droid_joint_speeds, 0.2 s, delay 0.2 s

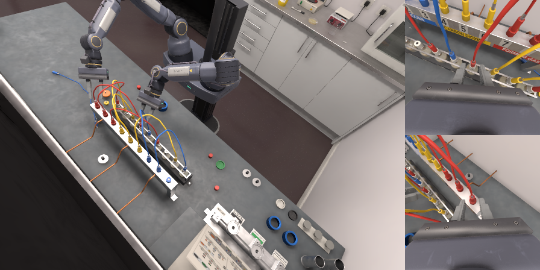R joints 9 47 24 75 -5 31 -48, 672 -66 189, 46 55 -70, 77 -64 -1, 32. L joints 12 49 44 108 -109 67 106, 568 126 129, 65 22 -72, 31 -95 -2, 32. Torso joints 520. Base. Camera 902 613 956, -49 -24 -84, -67 72 18

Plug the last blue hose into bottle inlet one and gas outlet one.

[0.24, -0.34, 0.13, 0.28, 0.09, 0.09, -0.09, 0.71, 0.10, -0.43, 0.31, 0.41, 0.33, 0.11, 0.04, 0.71, 0.002, 0.000, 0.000, 0.00]
